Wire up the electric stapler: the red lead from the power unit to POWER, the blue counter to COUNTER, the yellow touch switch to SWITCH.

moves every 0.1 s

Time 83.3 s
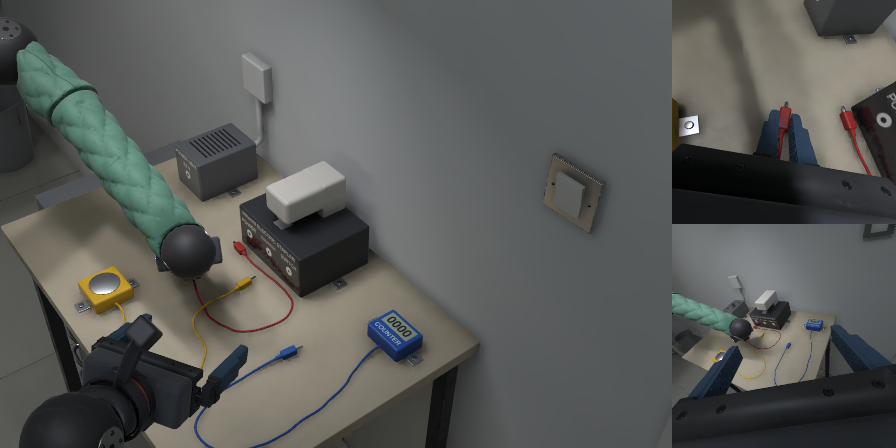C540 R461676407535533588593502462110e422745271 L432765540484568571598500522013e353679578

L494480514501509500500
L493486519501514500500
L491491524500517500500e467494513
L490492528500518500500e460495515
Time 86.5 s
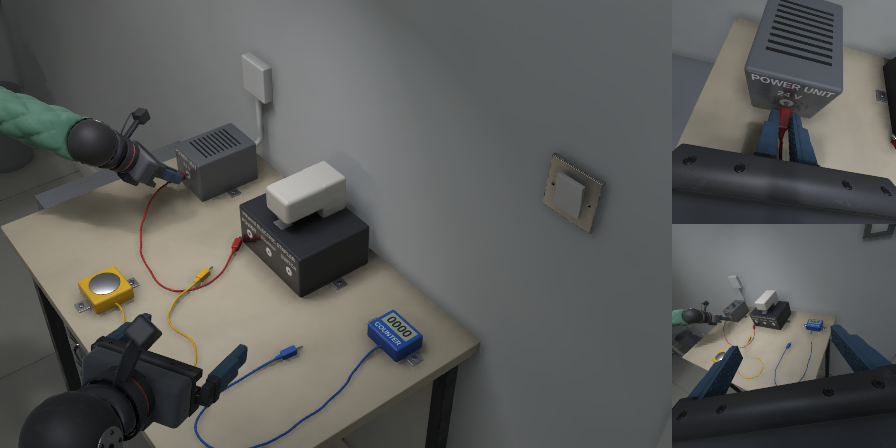C540 R461676407535533588593502462110e422745271 L420760594557569544561501421013e267692590

L504498503
L504497503
L505497503
L505497504
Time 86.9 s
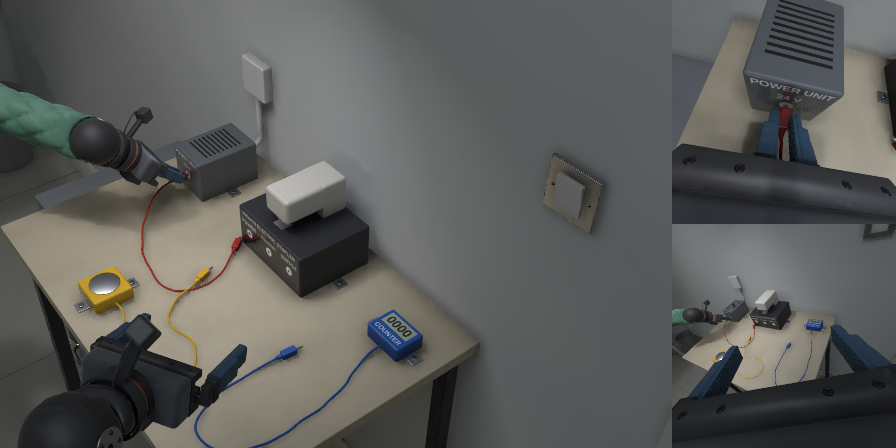C540 R460676407535533588593502462110e422745271 L421760594557570544561501421013e269692591

L506497504
L507497505
L506497504
L507496505
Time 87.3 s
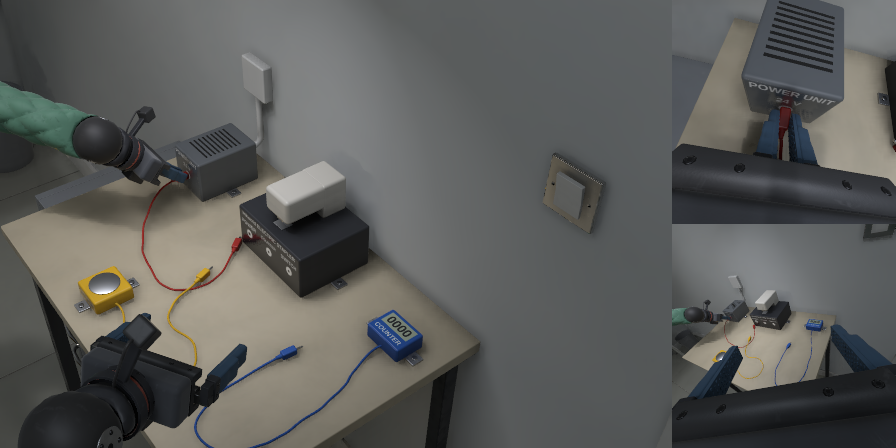C540 R460676407535533588593501462110e422745271 L422760595557570544561501421013e270692591

L508497506
L500498499501500499500
hold
hold
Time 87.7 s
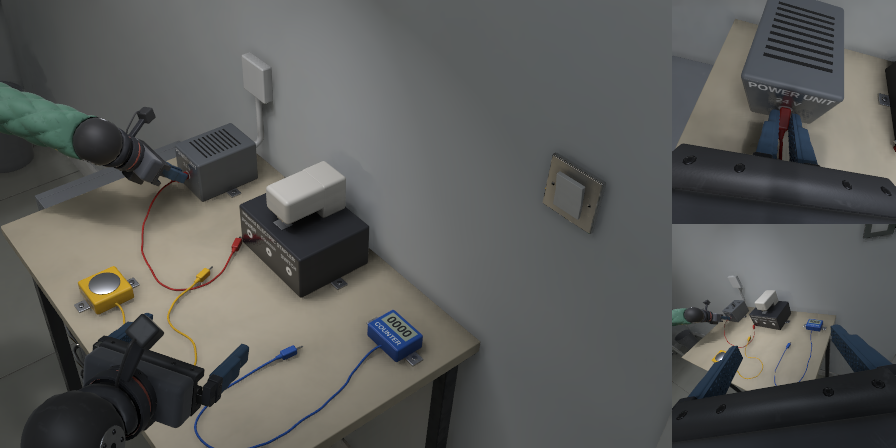C540 R461676408535534587593502462110e422745271 L422760595557569545561501421013e270692591

L500497499
hold
hold
L499496499500500498500
